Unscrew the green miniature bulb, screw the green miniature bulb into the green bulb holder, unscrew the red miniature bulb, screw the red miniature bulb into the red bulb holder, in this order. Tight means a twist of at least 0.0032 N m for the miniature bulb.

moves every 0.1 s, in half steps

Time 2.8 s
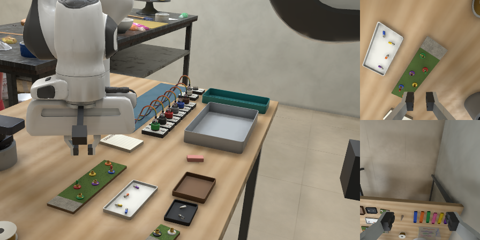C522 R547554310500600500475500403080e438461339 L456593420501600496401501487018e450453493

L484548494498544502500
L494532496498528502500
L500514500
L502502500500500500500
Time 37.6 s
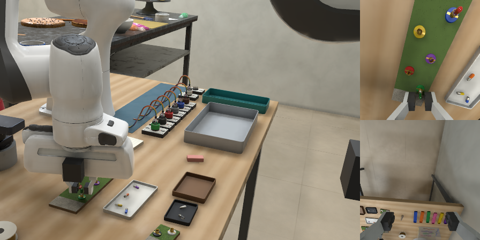C522 R547554310500600500475500403080e438461338 L458607409500600504600500508014e431466472

L500502500500388500500e472508495
L500500500502388500500e470508497
L500498498502388500500e474506497
L502500500500388500500e476506500
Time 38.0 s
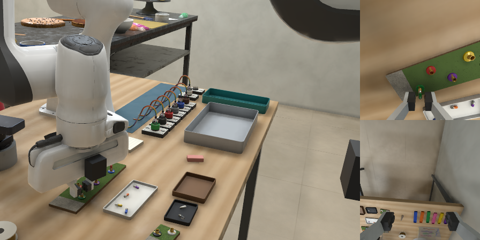C522 R547554310500600500475500403080e438461338 L458607409496600503566500575014e426467471

L500500500500388500500e474506499
L500500500500388500500e474506499
L500500500500390500500e474508499
L500502502500390500500
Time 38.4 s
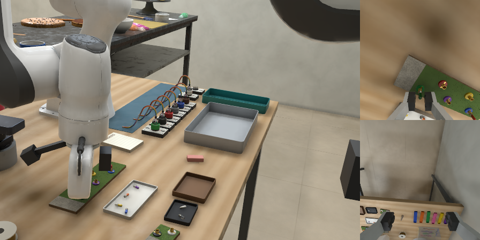C522 R547554310500600500475500403080e438461338 L458607409495600498473500596014e420469471

L498500500500388500500
L498500500502388500500
L500500500500414500500e472510501
L500500500500462500500
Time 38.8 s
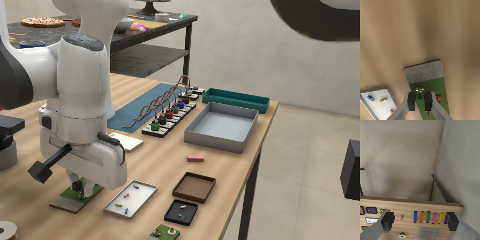C522 R547554310500600500475500403080e438461338 L458607409497600496416500554014e414471471

L500500500500494500500
hold
hold
L500500500500500500495
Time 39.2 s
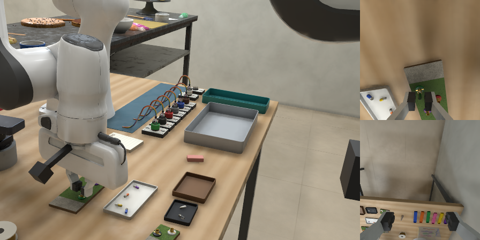C522 R547554310500600500475500403080e438461339 L458607409497600496416500554014e413471471

hold
L500500500500500500495
L500500500500500500497
hold
hold
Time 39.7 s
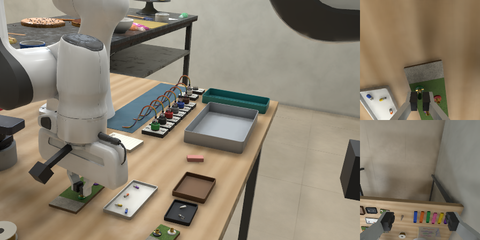C522 R547554310500600500475500403080e438461339 L458607409497600496416500554005e413471471

hold
hold
L500500500500528500497
L500500500500574500500
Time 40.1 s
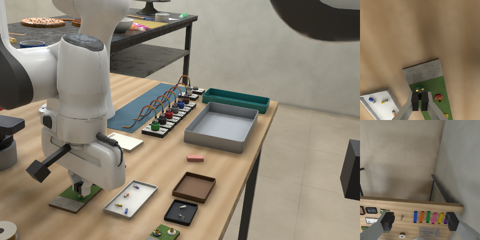C522 R547554310500600500475500403080e438461339 L458607409497600496421500561004e414471471

L500502500500604500500
L500500500500614500504e526492499
L500500500500612500500e522494498
L500502500500612500500e524494498
